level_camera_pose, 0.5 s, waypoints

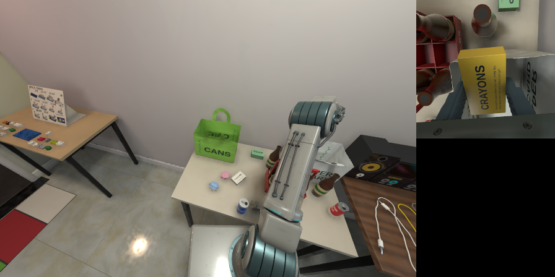R 522 571 540, -13 99 2, 26 1 96, 50. Base. Head 1 44. Camera 1529, 0 69 72, 100 0 0
R630643385487599502526501596050 B500500500 E500500

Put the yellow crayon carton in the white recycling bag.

R647669387487599503527500596046 B499500500
